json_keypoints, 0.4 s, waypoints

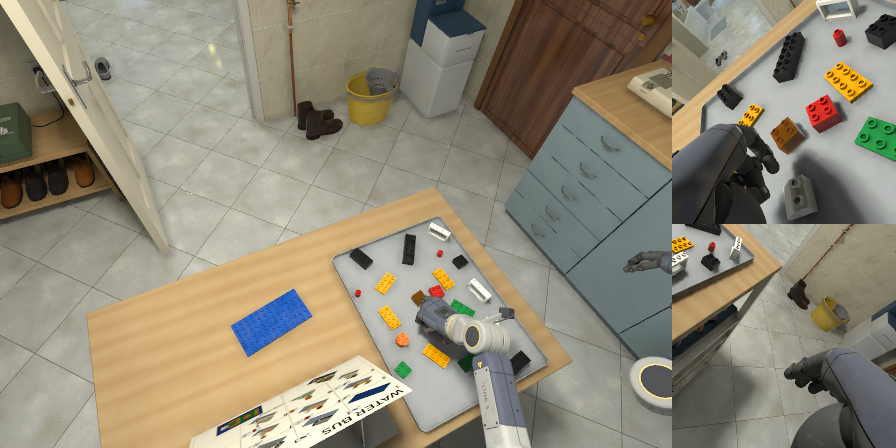R 470 -401 1041, 0 0 -100, 100 0 0, 96, tips 15 -12 123, 21 106 124, 4 106 125, -13 107 122, -28 104 102. L 696 41 894, 0 1 -100, -100 9 0, 34, tips 15 -13 110, 15 -80 111, 6 -43 74, -10 -40 65, -22 -39 59. Base. Camera 546 474 1845, 47 -33 -82, -53 -84 4
{"right": {"points": [470.7, -400.6, 1161.3, 412.3, -400.7, 1041.5, 528.3, -400.7, 1041.1], "thumb": [15.0, -12.0, 123.1], "index": [21.1, 105.6, 124.2], "middle": [4.0, 106.3, 125.3], "ring": [-12.5, 106.7, 121.6], "little": [-28.1, 104.4, 102.2]}, "left": {"points": [696.3, 40.0, 1014.4, 669.7, 43.0, 894.4, 723.1, 38.3, 894.4], "thumb": [15.1, -13.1, 109.8], "index": [15.5, -80.1, 110.8], "middle": [6.1, -43.3, 74.3], "ring": [-10.0, -40.1, 65.1], "little": [-21.9, -39.5, 59.3]}, "base": [0.0, 0.0, 0.000]}

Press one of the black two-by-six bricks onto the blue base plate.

{"right": {"points": [470.5, -400.6, 1161.1, 412.2, -400.8, 1041.2, 528.2, -400.8, 1040.9]}, "left": {"points": [661.3, 19.8, 1022.6, 636.2, 29.7, 902.5, 686.9, 11.3, 902.6], "thumb": [15.1, -12.7, 109.7], "index": [15.7, -80.3, 110.8], "middle": [6.1, -43.3, 74.1], "ring": [-10.0, -40.2, 65.9], "little": [-21.7, -39.5, 59.4]}}
